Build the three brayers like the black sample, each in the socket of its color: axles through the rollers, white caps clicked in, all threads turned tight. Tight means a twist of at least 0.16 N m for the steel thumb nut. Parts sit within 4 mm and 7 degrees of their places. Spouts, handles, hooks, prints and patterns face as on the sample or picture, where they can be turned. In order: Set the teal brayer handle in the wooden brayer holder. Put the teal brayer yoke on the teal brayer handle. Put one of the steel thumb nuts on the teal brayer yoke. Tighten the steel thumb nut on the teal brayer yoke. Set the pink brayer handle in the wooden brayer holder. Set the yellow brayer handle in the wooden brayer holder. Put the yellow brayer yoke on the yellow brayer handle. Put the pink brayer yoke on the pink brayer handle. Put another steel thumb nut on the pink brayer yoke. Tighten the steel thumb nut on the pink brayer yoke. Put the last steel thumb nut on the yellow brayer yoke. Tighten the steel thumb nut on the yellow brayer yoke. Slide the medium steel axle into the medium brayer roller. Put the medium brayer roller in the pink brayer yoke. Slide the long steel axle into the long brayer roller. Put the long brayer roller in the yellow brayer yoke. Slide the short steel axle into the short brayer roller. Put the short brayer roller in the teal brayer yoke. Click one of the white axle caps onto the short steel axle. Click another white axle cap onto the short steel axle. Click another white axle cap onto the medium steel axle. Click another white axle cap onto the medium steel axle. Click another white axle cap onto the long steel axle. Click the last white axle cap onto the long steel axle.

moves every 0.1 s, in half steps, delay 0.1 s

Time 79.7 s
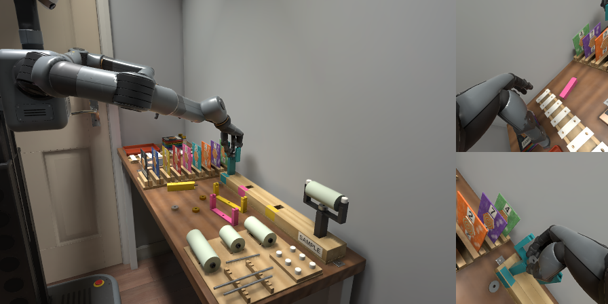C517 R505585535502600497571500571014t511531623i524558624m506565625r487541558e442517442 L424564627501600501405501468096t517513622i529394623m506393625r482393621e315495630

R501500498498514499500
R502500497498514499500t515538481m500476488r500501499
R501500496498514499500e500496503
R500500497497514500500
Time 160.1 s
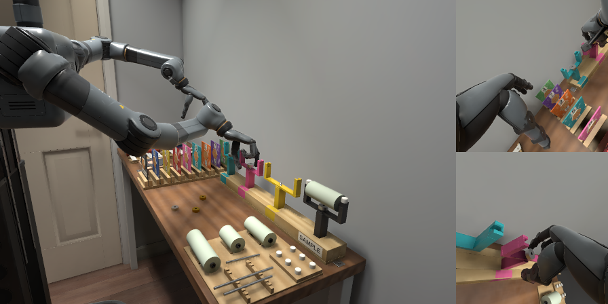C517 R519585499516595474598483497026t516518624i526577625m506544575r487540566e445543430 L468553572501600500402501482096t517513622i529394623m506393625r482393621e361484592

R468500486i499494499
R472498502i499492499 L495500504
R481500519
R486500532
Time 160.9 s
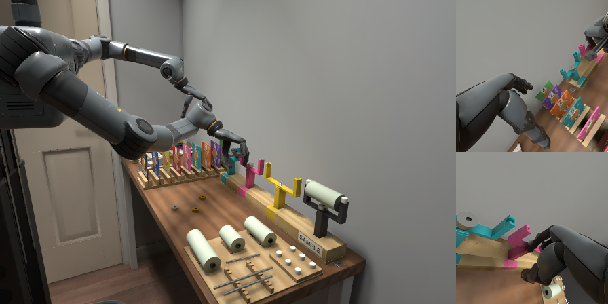C517 R512585503516595473598482497023t516518624i526572625m506544575r487540566e444543434 L467553572501600500402501483096t517513622i529394623m506393625r482393621e360484592

R531498508 L501498496
R526498499 L502498494
R516500485
R512500469i500501501
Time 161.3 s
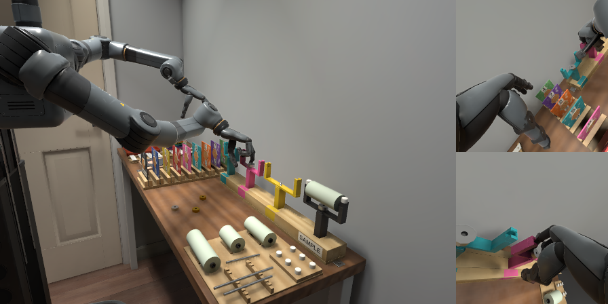C517 R518585504516595474598482498023t517519624i526573624m506544575r487540566e445541436 L467553572501600501402501482096t517513622i529394623m506393625r482393621e360484592

R514500463i500502501 L501500498
R508502461
R488502469
R471500482
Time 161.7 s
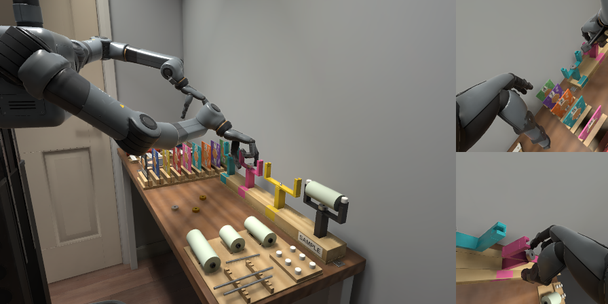C517 R520585499517595474598482498026t517519624i526577626m506544575r487540566e445543430 L468553572501600500402501482096t517513622i529394623m506393625r482393621e361484592

R465500487i499495499
R469500502i499493499e497508488 L496500505
R481500519i499494499
R489498532 L497500500
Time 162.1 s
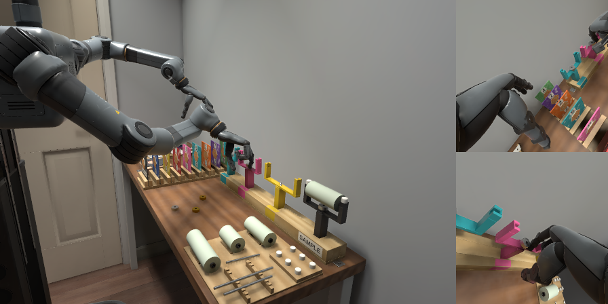C517 R514585497517595474598482497024t516518624i526574625m506544575r487540566e444545428 L468553572501600500401501483096t517513622i529394623m506393625r482393621e361484592

R486500537
R492500534 L499502504
R513500519i500502501
R529500511i500502501 L500500500
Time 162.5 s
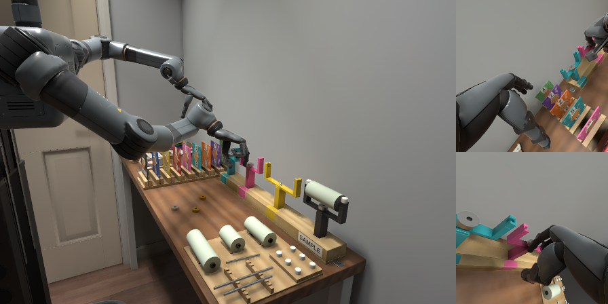C517 R512585503517595473598482497023t516518624i526571624m506544575r487540566e444543434 L467553573501600500402501483096t517513622i529394623m506393625r482393621e360484592

R533500509i500502500 L502498494
R526498499i500503500
R515500483
R511500471i500504500
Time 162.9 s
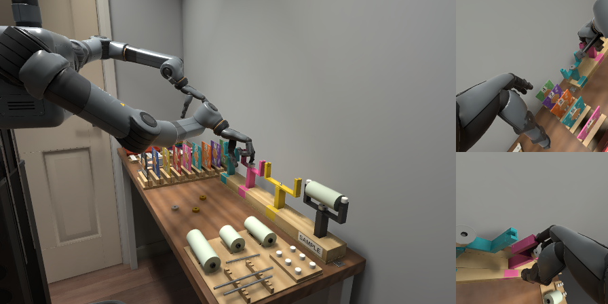C517 R518585505516595474598482498023t517518624i526571625m506544575r487540566e445541436 L467553572501600501402501482096t517513622i529394623m506393625r482393621e360484592

R517500460500502500500i500504500 L501500498
R509500460
R489500467 L501498491
R471500482i500498500
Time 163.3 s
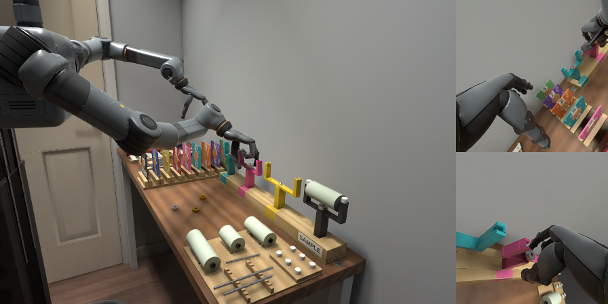C517 R520585499516595474598482497026t517518624i526578625m506544575r487540566e445543430 L468553572501600500402501482096t517513622i529394623m506393625r482393621e361484592

R467500488e496512475 L497498500
R470500503i499493500 L495500506
R483498517i500497500
R488500531 L499500502
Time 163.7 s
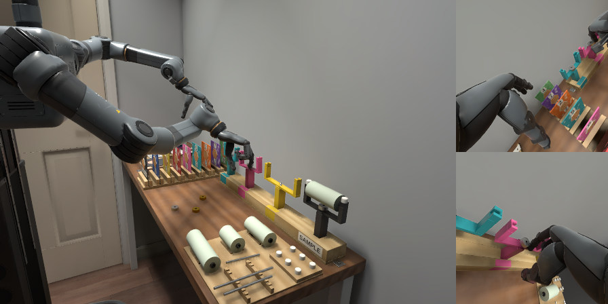C517 R514585497516595474598482497025t516518624i526576625m506544575r487540566e444545428 L468553572501600500402501483096t517513622i529394623m506393625r482393621e361484592

R486500537i500499500
R494502532
R515502521i500503501 L499502504
R528500513
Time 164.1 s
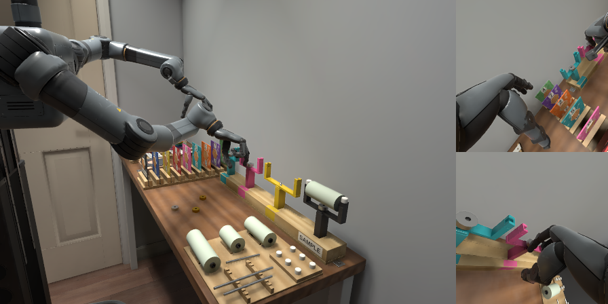C517 R512585503516595474598482497024t516518624i526573625m506544575r487540566e444543434 L467553572501600501402501483096t517513622i529394623m506393625r482393621e360484592

R532498511 L502498497
R527498500i500502500
R517500483
R512500469 L501500498
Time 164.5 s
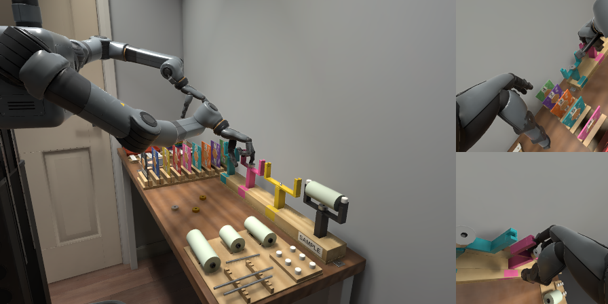C517 R518585505516595474598483497023t517518624i526573625m506544575r487540566e445541436 L467553572501600500402501482096t517513622i529394623m506393625r482393621e360484592

R515500462i500502500
R507502460
R484500474 L500498493
R470500483i500498499
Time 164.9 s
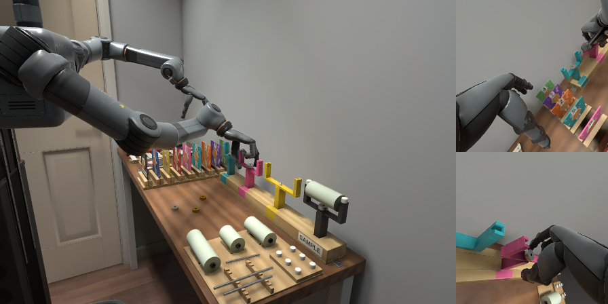C517 R520585498516595474598482497026t516518624i526577625m506544575r487540566e445543430 L468553572501600500402501483096t517513622i529394623m506393625r482393621e361484592

R465500484 L496500502
R470498490i499493499
R485498494i500498500
R498500499 L500500500
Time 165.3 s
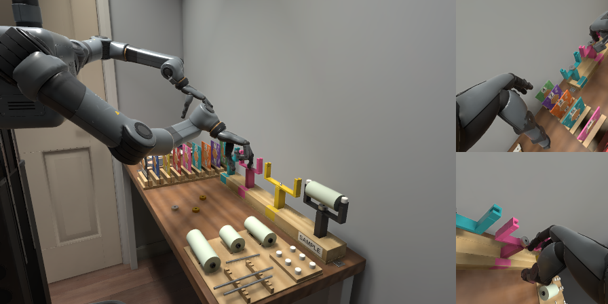C517 R513585495516595474598482497024t516518624i526574624m506544575r487540566e443546426 L468553572501600500402501483096t517513622i529394623m506393625r482393621e361484592

hold
hold
R498500499e506496495
Re505496494
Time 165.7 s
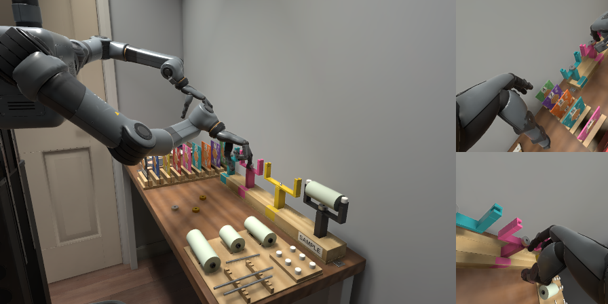C517 R514585496516595474598483497024t516518624i526574625m506544575r487540566e444546426 L468553572501600500402501483096t517513622i529394623m506393625r482393621e360484592

hold
R500500503
R498500516
R496498529
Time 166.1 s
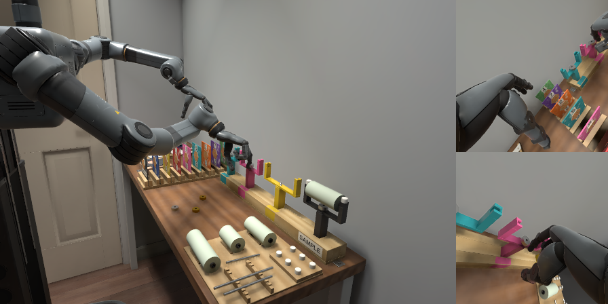C517 R514585496516595474598482497024t516518624i526574625m506544575r487540566e444545427 L468553572501600501402501483096t517513622i529394623m506393625r482393621e360484592

R490498535
R487500535502498501500 L500500500
R504502525i500503501
R525502513
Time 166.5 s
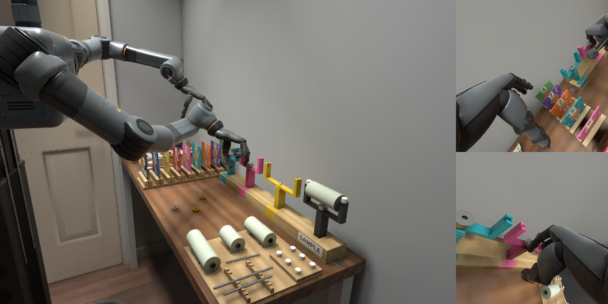C517 R512585502516595474598483497024t516518624i526573624m506544575r487540566e444544433 L467553572501600501402501483096t517513622i529394623m506393625r482393621e361484592

R532498511
R530500510
R523500492i500506501
R514500473i500506501
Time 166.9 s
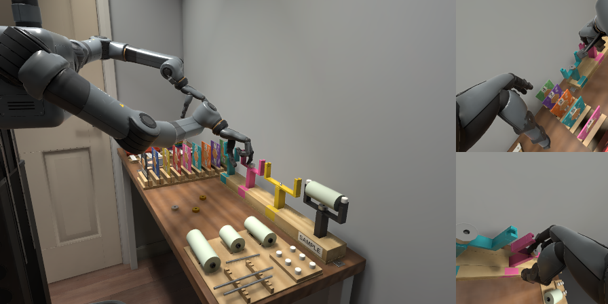C517 R517585505516595474599483497023t517518624i526572625m506544575r487540566e445541436 L467553572501600500402501482096t517513622i529394623m506393625r482393621e360484592

R513500465
R515500459i500503500 L501498496
R498500466
R480500480i500499499
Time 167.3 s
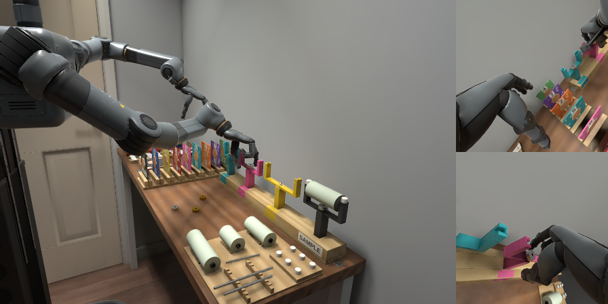C517 R520585499516595474599483497026t517519624i526577626m506544575r487540566e445543431 L468553572501600500402501483096t517513622i529394623m506393625r482393621e361484592

R468500489i500497499
R468500494e495510479 L496500505
R477500508i499494500
R487498525
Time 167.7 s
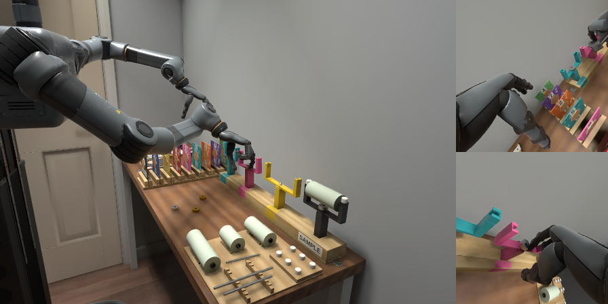C517 R514585496516595474598483497026t516518624i526577625m506544575r487540566e444545427 L468553572501600500402501483096t517513622i529394623m506393625r482393621e361484592

R487498535
R485500541i499496500 L500502503
R500502537
R522502521i500501500 L497502508
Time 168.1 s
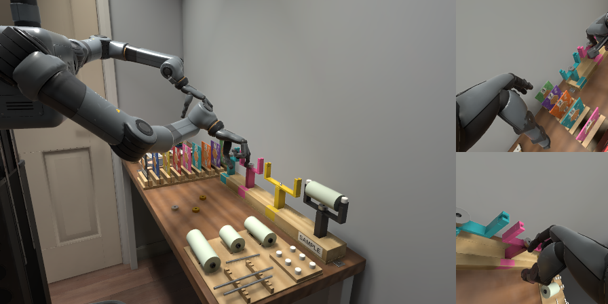C517 R512585502516595474598483497023t516518624i526572625m506544575r487540566e443544433 L468553572501600501402501483096t517513622i529394623m506393625r482393621e361484592

R531498512i500502500 L499500502
R529498504 L503498492
R521498488i500502500
R514500473
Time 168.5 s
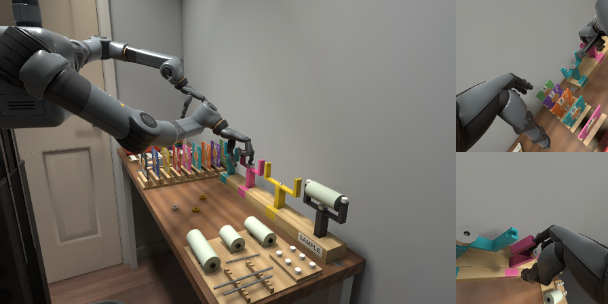C517 R517585505516595474599483497023t516518624i526573625m506544575r487540566e445541436 L467553572501600501402501482096t517513622i529394623m506393625r482393621e360484592

R515500466 L500500500
R514502461
R495500469
R477500481
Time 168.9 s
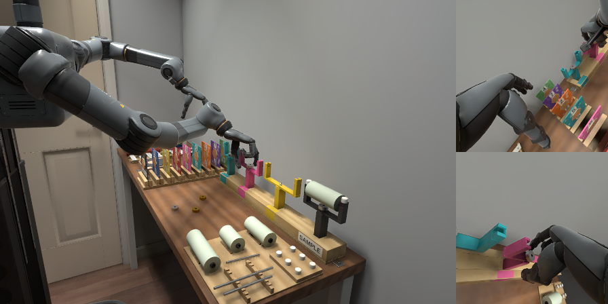C517 R520585499516595474599483498025t516518624i526576625m506544575r487540566e445543431 L468553572501600500402501482096t517513622i529394623m506393625r482393621e361484592

R467500488i500497500
R468500494i499494499e496512478 L496500505
R474500508i499494499
R485498524i499495499
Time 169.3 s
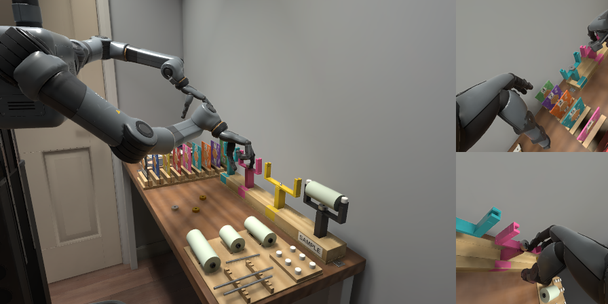C517 R515585496516595474598483497025t516518624i526576625m506544575r487540566e444545427 L468553572501600500402501483096t517513622i529394623m506393625r482393621e361484592

R487498535 L500500500
R486500539
R500500537
R522502521i500503501 L498502506
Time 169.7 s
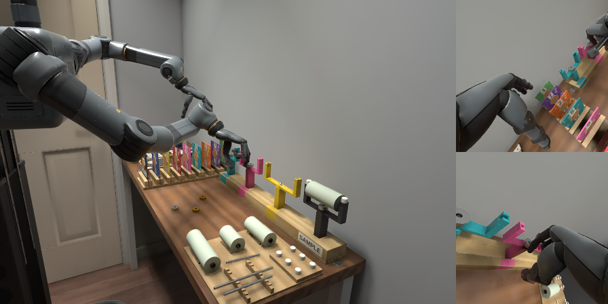C517 R512585502516595474598483497023t516518624i526571624m506544575r487540566e444544433 L468553572501600501402501483096t517513622i529394623m506393625r482393621e360484592

R531498512
R529498504i500503501 L502498494
R521498491 L502498494
R513500475 L502500497
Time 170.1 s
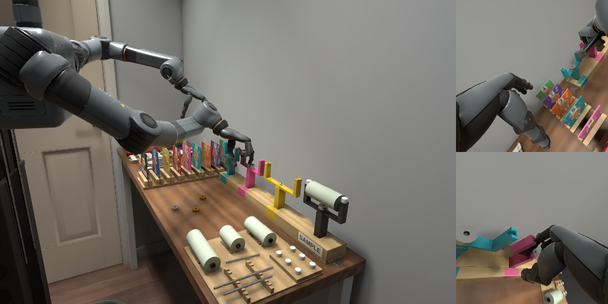C517 R517585505516595474599483497023t517519624i526573625m506544575r487540566e445541436 L467553572501600501402501482096t517513622i529394623m506393625r482393621e360484592

R514500463i500502500
R517502456i500503500
R504502454i500505500 L501496491
R487502453 L502494487
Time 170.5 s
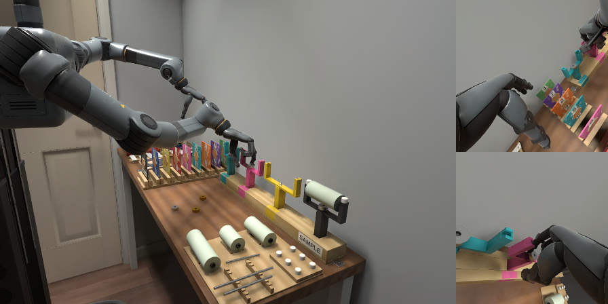C517 R519585503516596476599483500023t517519624i526573625m506544575r487540566e445543432 L467554574501600500402501482096t517513622i529394623m506393625r482393621e360484592

R475502452i500501500 L502494487
R475504450e496512468
R477512481499506502500i499493500
R484510518i499490500 L500500500
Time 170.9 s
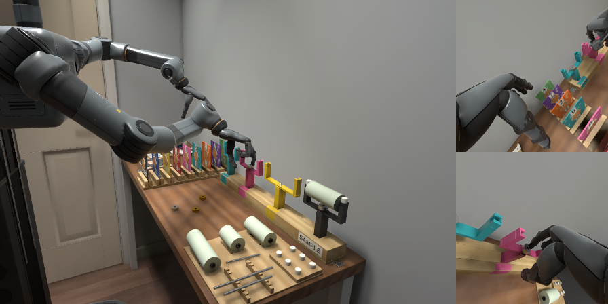C517 R515584495517595475598482498028t517519624i527581625m506544575r487540566e444545426 L468553571501600500401501483096t517513622i529394623m506393625r482393621e362484592

R487504542 L497504510
R485498544499500502500i500498500 L492504514
R497500538502496501500 L492500507
R514502535
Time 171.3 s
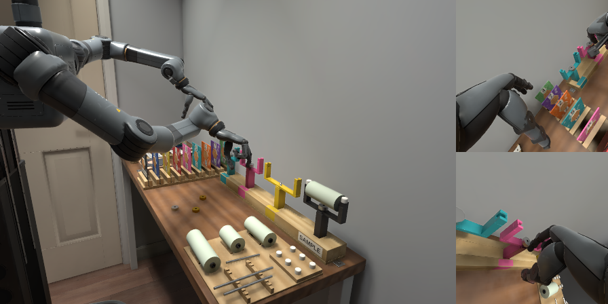C517 R512585501516595474598483496023t516518624i526572625m506544575r487540566e443544433 L468553571501600501401501483096t517513622i529394623m506393625r482393621e360484592

R532502521 L501502506
R534500518i500506501 L504502501
R524500505500500500500i500503500 L506500495
Ri500501500 L503498492
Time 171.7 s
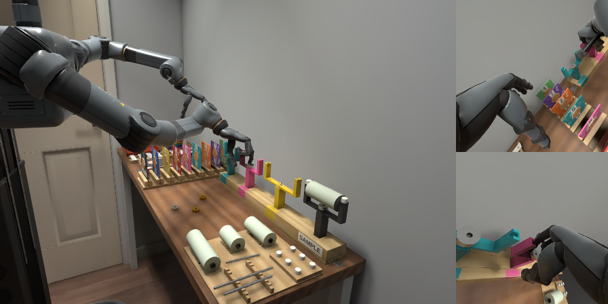C517 R518585507516595474599483498024t517519624i526574625m506544575r487540566e444540439 L467553573501600500402501482096t517513622i529394623m506393625r482393621e360484592

R499498494 L501498496
L500498497
hold
Rt500497500i500502500
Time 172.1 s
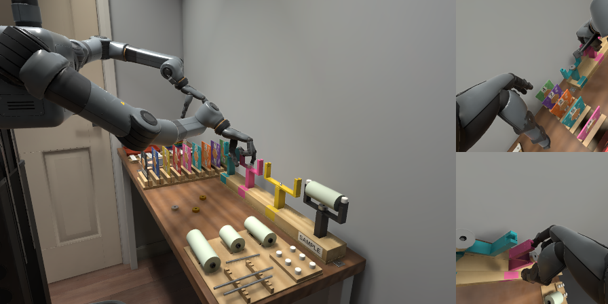C517 R518585506516595474598483497024t517519624i526574625m506544575r487540566e444540438 L468553572501600500402501483096t517513622i529394623m506393625r482393621e361484592

R500494503t500494500i500505500 L499500502
R499486502
R494476498500496500500
R486470492500492500500 L500500500
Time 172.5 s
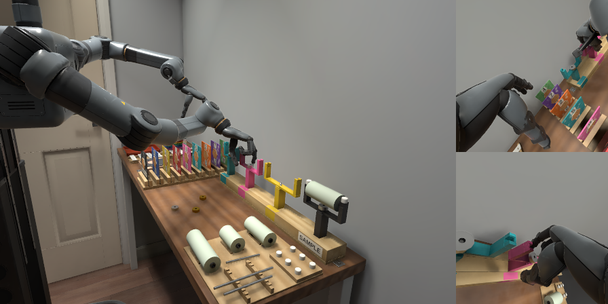C517 R518583506516595474598483498031t516514624i526579625m506544575r487540566e445540437 L468553572501600500402501483096t517513622i529394623m506393625r482393621e360484592

R466470482499482502500
R447476471498472503500e502526422
R426490459496464502500e493532401
R412504451496458502500e480534391
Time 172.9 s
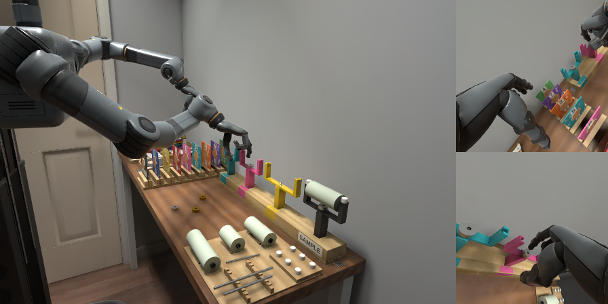C517 R510577502519595476598484514032t516513624i526579625m506544575r487540566e445545422 L468553572501600500402501483096t517513622i529394623m506393625r482393621e360484592

R406514449496456505500e471530390
R407522452496454505500e467520392
R408528453496454505500e465510395
R411534452495454504500e464500397
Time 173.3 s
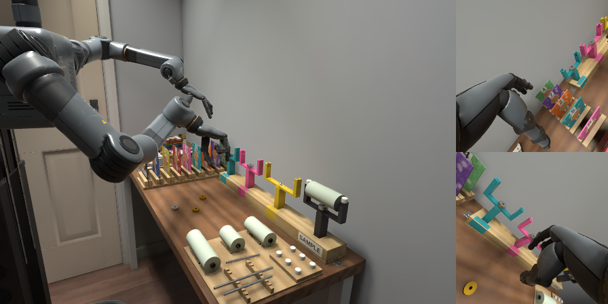C517 R490580491524595481588486545032t516513624i526579625m506544575r487540566e438550398 L468553572501600500402501483096t517513622i529394623m506393625r482393621e360484592

R414538452495456504500e463490401
R415546453496456505500
R419554456496454505500
R426562459496456505500
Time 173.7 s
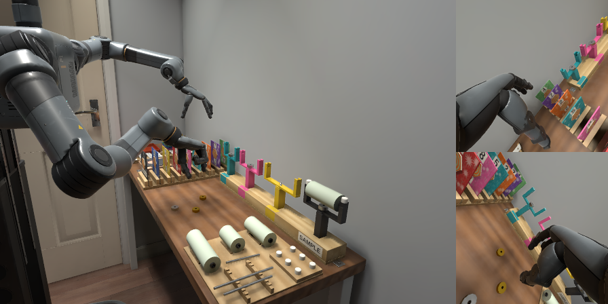C517 R472589481528595487569490572032t516513624i526579625m506544575r487540566e430547378 L468553572501600500402501483096t517513622i529394623m506393625r482393621e360484592

R440568466496458505500
R453570476496462505500
R470558483498470503500
R485540489499480502500
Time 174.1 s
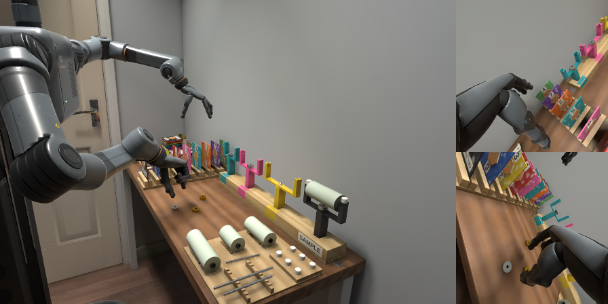C517 R460603475528596493545493589032t516513624i526579625m506544575r487540566e425543368 L468553572501600500402501483096t517513622i529394623m506393625r482393621e360484592

R495520496
hold
R500500500
hold
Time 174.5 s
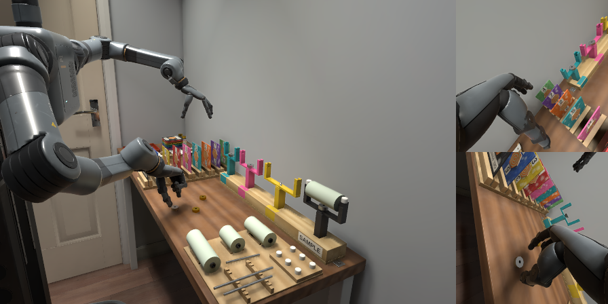C517 R459606474528596494540494592032t516513624i526579625m506544575r487540566e425542368 L468553572501600501402501483096t517513622i529394623m506393625r482393621e360484592

hold
hold
hold
R501500498
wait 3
R500506500t500507500i499495500
R497516500499498502500
R497526500e501504506
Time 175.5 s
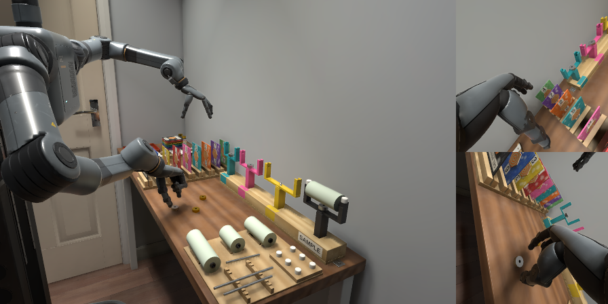C517 R459607474528596494540494592029t516515624i526577625m506544575r487540566e424543368 L468553572501600501402501483096t517513622i529394623m506393625r482393621e360484592

R499530502t500505500i499495500e498508506
R499526502t500504500i499495500e496510505
R497518500t500504500i499495500
R498508499t500504500i499495500
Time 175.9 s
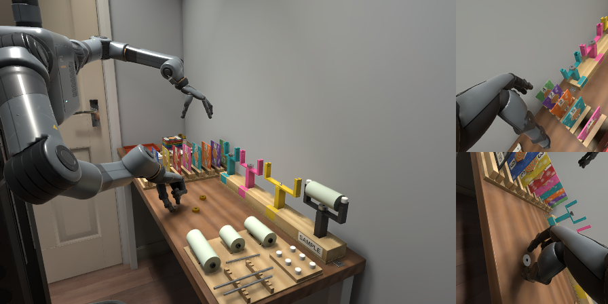C517 R459613474527596494539495592019t517522624i526571625m506544575r487540566e424544369 L468553572501600500402501483096t517513622i529394623m506393625r482393621e360484592

Rt500504500i499495500
Rt500505500i499495500
Rt500505500i499494500
Rt500505500i499494500
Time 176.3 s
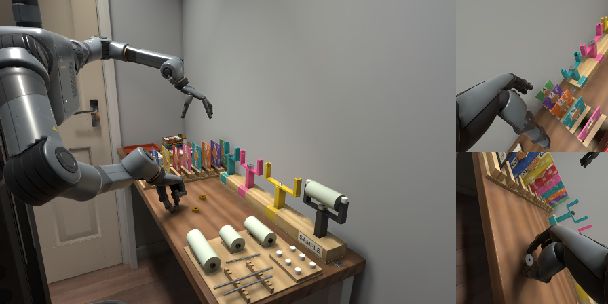C517 R458614474527596494539494592012t517526624i525565625m506544575r487540566e424545369 L468553572501600501402501483096t517513622i529394623m506393625r482393621e360484592

R500500500t501502499i500497499
Rt501506498i499494498m500500499r500500499
Rt501510497i499491496m500500497r500500497
Rt501511497i499490496
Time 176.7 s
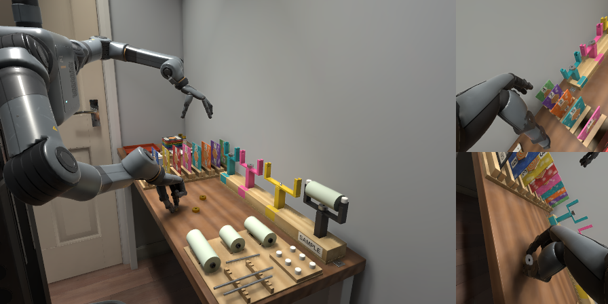C517 R458614474527596494539495592010t516527623i525563625m506544574r487540566e424545369 L468553572501600501402501483096t517513622i529394623m506393625r482393621e360484592

Ri499490497m500500497r500500497
Rm500500497r500500497
R500492500t503510498m500500497r500500497
R502482501i499489497m500500497r500500497
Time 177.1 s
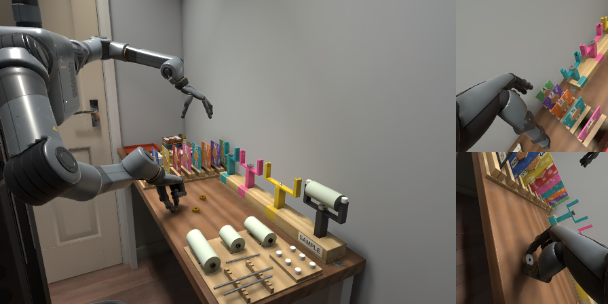C517 R458614474527596494539495592009t515528623i525563625m506544570r487540562e424544369 L468553572501600500402501483096t517513622i529394623m506393625r482393621e360484592

R507464500
R515444496m500500497r500501497
R532428494
R549422494
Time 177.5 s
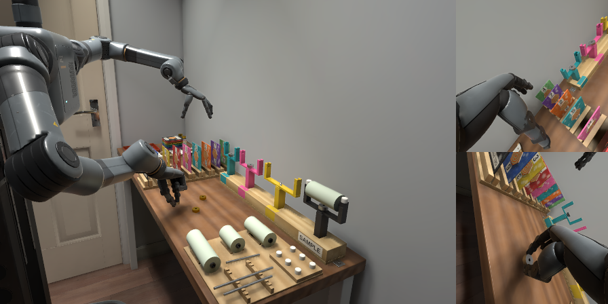C517 R461605474527596494539494592009t516528623i525563625m506544567r487541559e428539367 L468553572501600500402501483096t517513622i529394623m506393625r482393621e360484592

R567424492m500500497r500501499
R580430489e545436496
R588438488
R593444488m500501499r500501499
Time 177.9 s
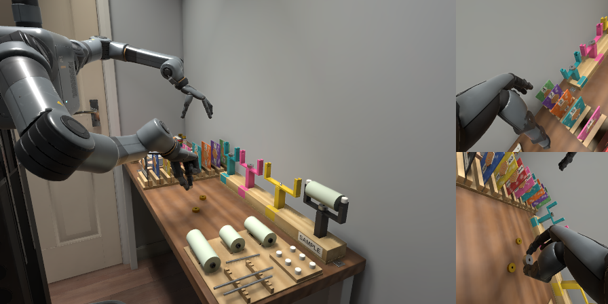C517 R476589472528596494539495592009t516528623i525563625m506544564r487542557e437526366 L468553572501600501402501483096t517513622i529394623m506393625r482393621e360484592

R594452487500502500500
R597454486
R599460486
R602464485
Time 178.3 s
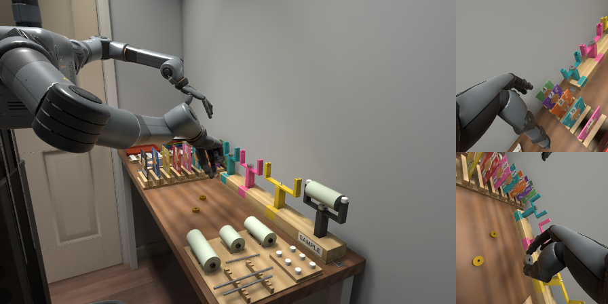C517 R496579469527596494540495592010t516528623i525563625m506545563r486543557e443517368 L468553572501600501402501483096t517513622i529394623m506393625r482393621e360484592

R602470485
R602474485
R602482485
R604488487e534484542
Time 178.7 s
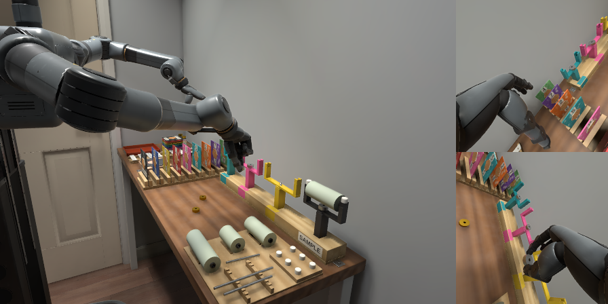C517 R519573466527596494540495592010t516528623i525563625m506545563r486543557e450512374 L468553572501600501402501483096t517513622i529394623m506393625r482393621e360484592

R601504487500502500500e532492548
R594516487e530502551
R573532489e520510544
R550536492
